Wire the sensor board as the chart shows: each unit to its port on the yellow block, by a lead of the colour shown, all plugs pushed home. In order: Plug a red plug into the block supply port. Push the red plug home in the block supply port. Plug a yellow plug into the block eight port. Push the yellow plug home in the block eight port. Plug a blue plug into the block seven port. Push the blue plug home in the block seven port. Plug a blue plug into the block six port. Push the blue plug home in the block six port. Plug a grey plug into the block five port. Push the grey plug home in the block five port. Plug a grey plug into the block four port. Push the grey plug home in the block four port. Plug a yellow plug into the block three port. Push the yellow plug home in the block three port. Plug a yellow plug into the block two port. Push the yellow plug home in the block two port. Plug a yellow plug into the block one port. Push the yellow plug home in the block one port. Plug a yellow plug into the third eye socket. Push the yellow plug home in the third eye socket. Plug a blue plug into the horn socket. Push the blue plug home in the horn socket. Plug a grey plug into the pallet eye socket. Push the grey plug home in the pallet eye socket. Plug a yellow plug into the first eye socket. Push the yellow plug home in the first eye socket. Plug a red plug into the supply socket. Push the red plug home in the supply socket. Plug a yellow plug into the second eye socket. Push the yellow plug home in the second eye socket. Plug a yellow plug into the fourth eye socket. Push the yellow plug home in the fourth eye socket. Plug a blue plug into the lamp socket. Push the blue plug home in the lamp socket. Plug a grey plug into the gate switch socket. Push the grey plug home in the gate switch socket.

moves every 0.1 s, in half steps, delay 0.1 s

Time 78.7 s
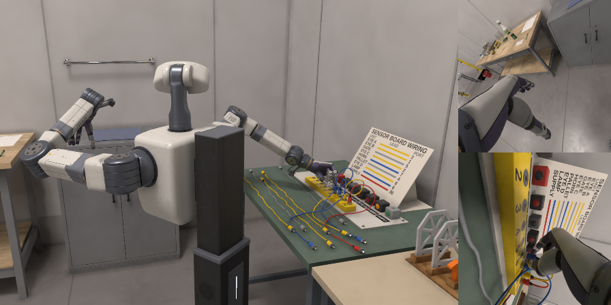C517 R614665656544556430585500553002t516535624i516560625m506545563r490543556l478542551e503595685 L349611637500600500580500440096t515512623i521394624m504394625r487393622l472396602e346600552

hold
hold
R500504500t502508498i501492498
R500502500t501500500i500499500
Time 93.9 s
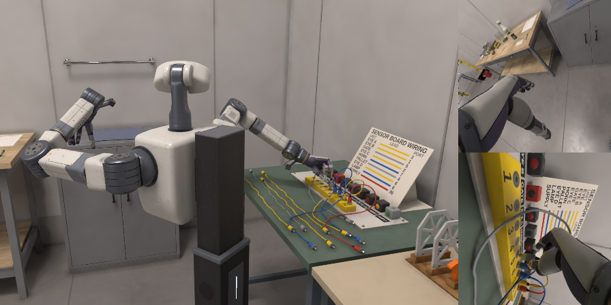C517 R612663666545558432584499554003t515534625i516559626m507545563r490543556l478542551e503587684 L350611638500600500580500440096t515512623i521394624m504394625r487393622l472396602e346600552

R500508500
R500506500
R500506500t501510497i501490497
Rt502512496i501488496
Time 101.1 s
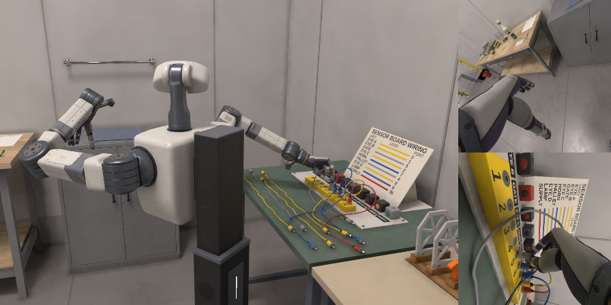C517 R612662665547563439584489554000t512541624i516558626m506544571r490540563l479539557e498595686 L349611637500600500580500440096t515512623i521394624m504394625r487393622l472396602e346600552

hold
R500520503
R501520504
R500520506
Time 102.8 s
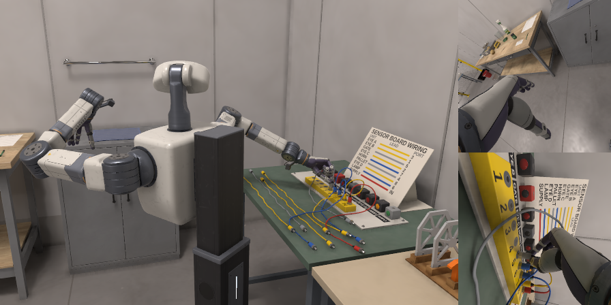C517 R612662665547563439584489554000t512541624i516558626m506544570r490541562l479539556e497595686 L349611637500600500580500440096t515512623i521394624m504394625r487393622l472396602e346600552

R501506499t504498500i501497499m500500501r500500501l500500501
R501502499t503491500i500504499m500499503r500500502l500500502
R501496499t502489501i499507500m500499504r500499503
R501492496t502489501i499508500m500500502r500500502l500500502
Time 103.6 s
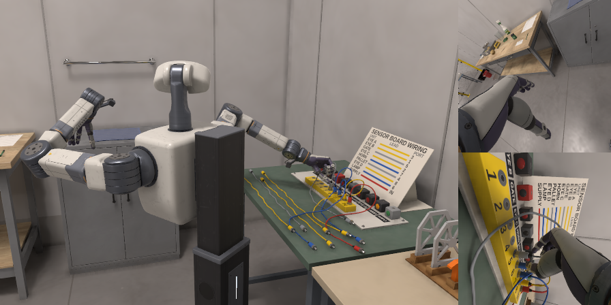C517 R612660665546564439584490554012t515528625i515565626m507544575r490540566l479539559e498592686 L350611637500600500580500440096t515512623i521394624m504394625r487393622l472396602e346600552

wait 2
Rt499506500i500494500
hold
Rt500506500i501494500
Rt500505500i501494500
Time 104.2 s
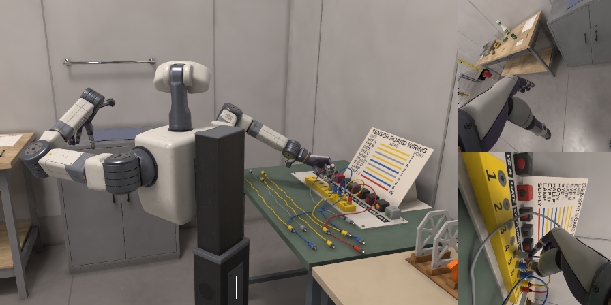C517 R612660665546564439584490554005t515533625i515561626m507544575r490540566l479539559e498592686 L350611637500600500580500440096t515512623i521394624m504394625r487393622l472396602e346600552

R499502501t500505500i500494500
Rt500505500i500495500
Rt500506499i500499499
R500504500t501507498i502491497m500500499
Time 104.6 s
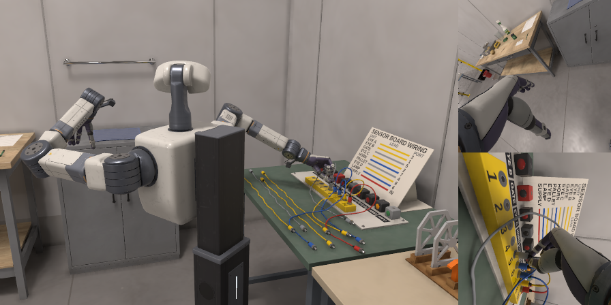C517 R612661665546564439584490554000t515538625i516557627m507544575r490540566l479539559e498592686 L350611637500600500580500440096t515512623i521394624m504394625r487393622l472396602e346600552

R500510500t502513495i503483494m500500497r500500498l500500498
R499512501t502519492i504477491r500500497l501500497
R499516501t503520492i504477491m500500497
R499520501i504477491m500500497r500500497l501501497
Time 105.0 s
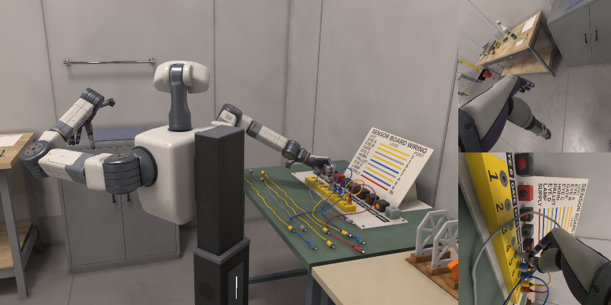C517 R612661665547564439584490554000t514540624i516556626m507544572r490540564l479539558e498593686 L349611637500600500580500440096t515512623i521394624m504394625r487393622l472396602e346600552

R500524503m500500497r500500497
R500526503m500500497l500500498
Rm500500497r500500497l500500498
hold
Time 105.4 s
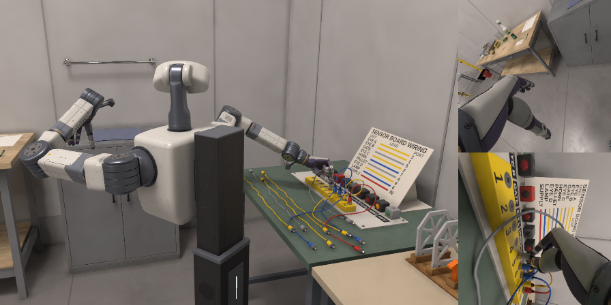C517 R612663666547564439584490554000t510540624i516556627m507544569r490540561l479540555e498595686 L349611637500600500580500440096t515512623i521394624m504394625r487393622l472396602e346600552

Rm500500497r500501497l500501498
hold
Rm500500498
R501514499t506512496i503484494m500500501r500500501l500500501
R501510499t505498499i500500498m500500506r500499504
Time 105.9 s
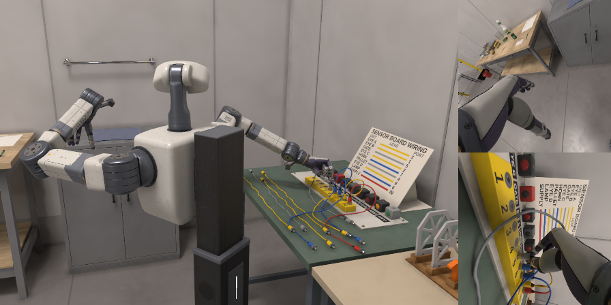C517 R612663666547563439584489554000t510540624i516556627m507544565r490541557l478541552e497595686 L349611637500600500580500440096t515512623i521394624m504394625r487393622l472396602e346600552

R499506501t505489501i499509499m500501507r500499508l501498506
R496500504t505488501i499510499m500500505l500499504
R494492508t503489501i499509499
R489484514t501495500i500504500m499500502l500500502
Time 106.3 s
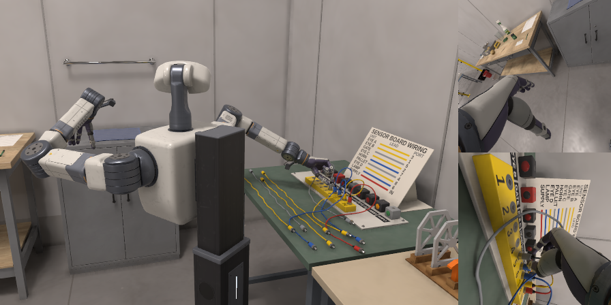C517 R611663666546564439584490554010t515530625i515564625m507544572r490540565l479539557e497594686 L350611638500600500580500440096t515512623i521394624m504394625r487393622l472396602e346600552

R474474528504500501500t500499500i500501500l501499502
R463462539510502504500t499501500i500499501m500500502r500500501l500500502
R451454548518504510500i500498500m500499501l500500501
R443452550528504514500
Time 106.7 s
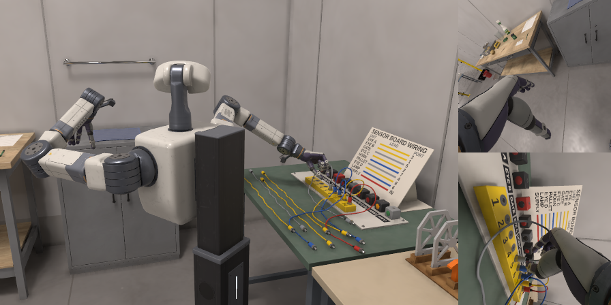C517 R605657673544568442584490553013t515527625i515567626m506544574r490540566l479539559e495583685 L350611638500600500580500440096t515512623i521394624m504394625r487393622l472396602e346600552

R437454550534504517500
R436456552535504519500
R434464553535506519500
R432474553534506517500
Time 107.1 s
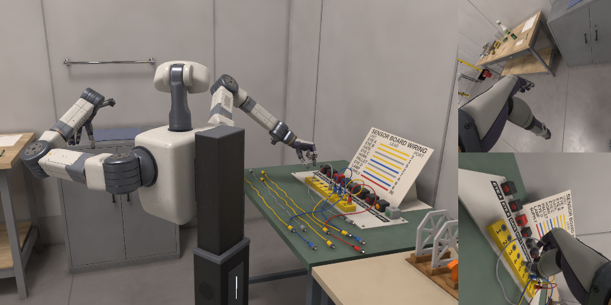C517 R591648685533585460587488547012t515528625i515565625m506543574r490540566l478539559e493560677 L349611637500600500580500440096t515512623i521394624m504394625r487393622l472396602e346600552

R429486556534504517500
R426494559535504519500
R427502557535506519500
R429510556534504517500
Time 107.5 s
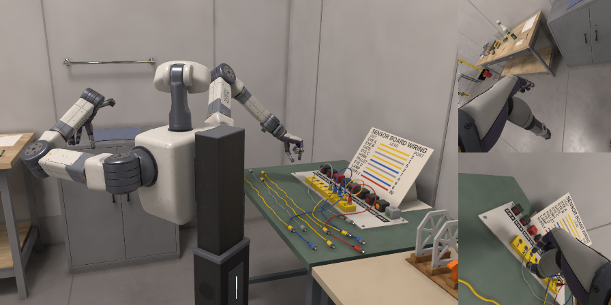C517 R575645698520596483590488541012t515528625i515565625m506543574r490540566l478539559e489547670 L350611637500600500580500440096t515512623i521394624m504394625r487393622l472396602e346600552

R429516556535504516500
R429520556537504517500
R427520555535504519500
R429522553535504519500
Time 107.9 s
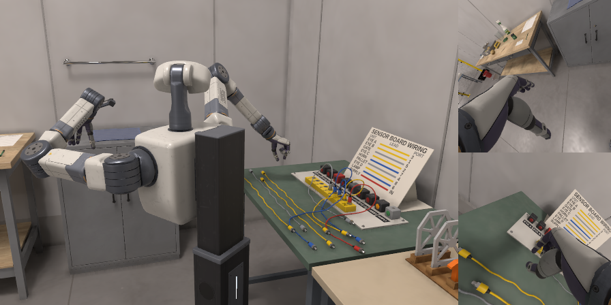C517 R560649711508599508593489535012t515528625i515565625m506543574r490540566l478539559e482547669 L350611638500600500580500440096t515512623i521394624m504394625r487393622l472396602e346600552

R429526553534504517500e467520510
R430530555534504517500e467528512
R432538553535504519500
R436544549535506519500
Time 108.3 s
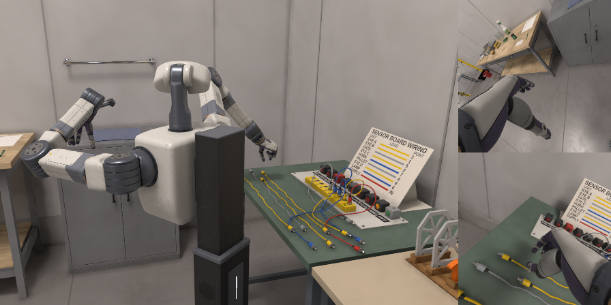C517 R544654723496594533595493530012t515528625i515565625m506543574r490540566l478539559e475551671 L350611637500600500580500440096t515512623i521394624m504394625r487393622l472396602e346600552

R439550546534506517500
R444554543532504516500
R454550536527502513500e479558521
R466540525517502509500e486544514
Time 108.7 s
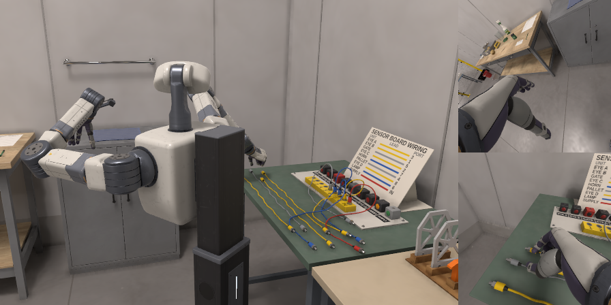C517 R531665734487582555597498525012t515528625i515565625m506543574r490540566l478539559e467564676 L349611637500600500580500440096t515512623i521394624m504394625r487393622l472396602e346600552

R480524514510500504500
hold
R500500500500500500500
hold
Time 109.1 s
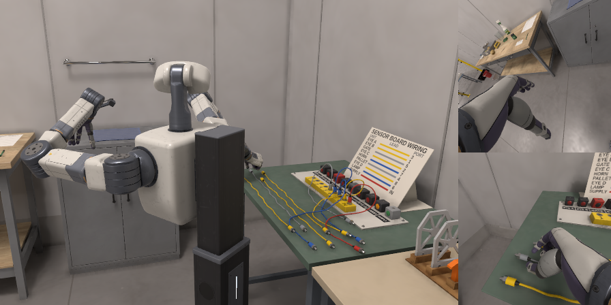C517 R527669737485578560597500525012t515528625i515565625m506543574r490540566l478539559e464570678 L350611638500600500580500440096t515512623i521394624m504394625r487393622l472396602e346600552

hold
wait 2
R501510510
R501518521
R503524528
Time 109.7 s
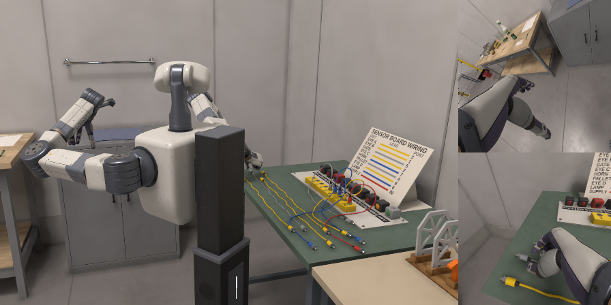C517 R528670738485579560597499525012t515528625i515565625m506543574r490540566l478539559e465572679 L350611637500600500580500440096t515512623i521394624m504394625r487393622l472396602e346600552

R501526530500502500500
R501526521
R500524511
R501518504
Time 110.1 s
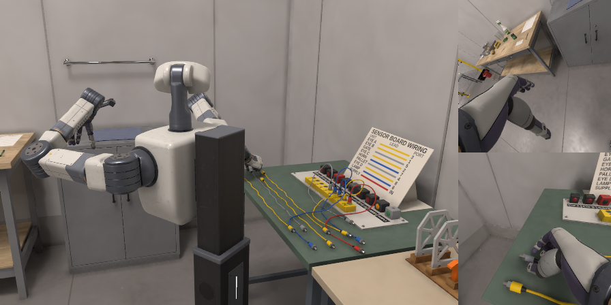C517 R528675743486579560597500524012t515528625i515565625m506543574r490540566l478539559e465577681 L350611638500600500580500440096t515512623i521394624m504394625r487393622l472396602e346600552

R501514501
hold
R500506500
hold
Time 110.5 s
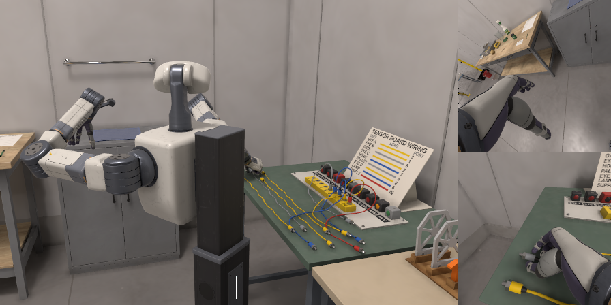C517 R528677744486578560597500524011t516528625i515565625m506543574r490540566l478539559e465580681 L350611637500600500580500440096t515512623i521394624m504394625r487393622l472396602e346600552

hold
R500504503t498505500i500495500
hold
Rt498505500i500495500
R500502500t498506500i500495500
